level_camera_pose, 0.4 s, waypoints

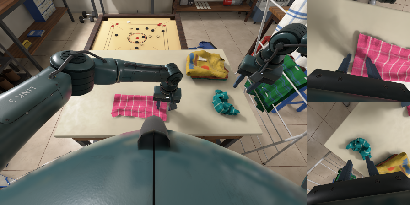R 342 411 360, 0 99 11, -88 -5 48, 40. L 49 558 363, -7 100 -1, -99 -7 9, 44. Base. Head 0 55. Camera 1352, 0 82 57, 100 0 0
R585603340500599511412495548040 L512639341493600499401493509044 B500500500 E500500

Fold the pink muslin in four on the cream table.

R585602340 L512640341492600499401492509038 E497497
